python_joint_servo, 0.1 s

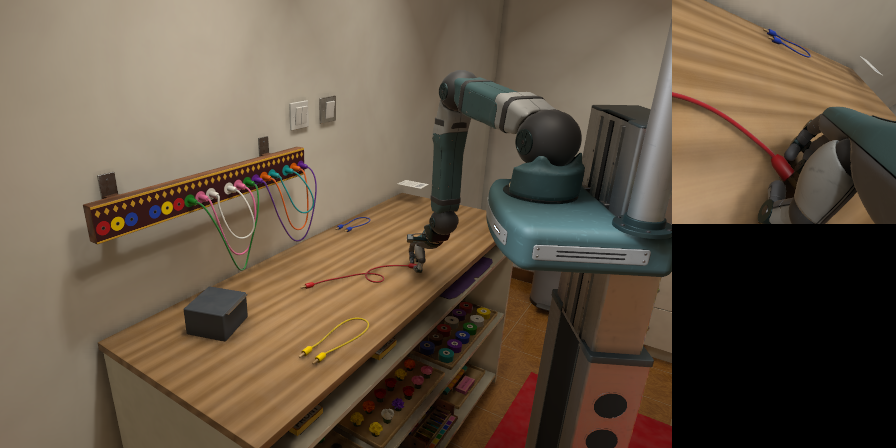R joints 66 74 108 -40 13, 278 -432 803, 13 2 -99, 24 -97 1, 16, tips 17 25 106, 17 69 107, 6 43 74. Torso joints 820. Base. Camera 343 984 1506, 12 -92 -37, -99 -13 0
arm.servo_j([1.150, 1.299, 1.878, -0.704, 0.221])
arm.gripper.move(0.016)
arm.move_thumb(0.017, 0.025, 0.106)
arm.move_index(0.017, 0.069, 0.107)
arm.move_middle(0.006, 0.043, 0.074)
torso.move(0.820)
base.move(0.000, 0.000, 0.000)

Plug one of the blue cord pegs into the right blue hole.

arm.servo_j([1.154, 1.258, 1.913, -0.698, 0.218])
arm.move_middle(0.007, 0.044, 0.073)
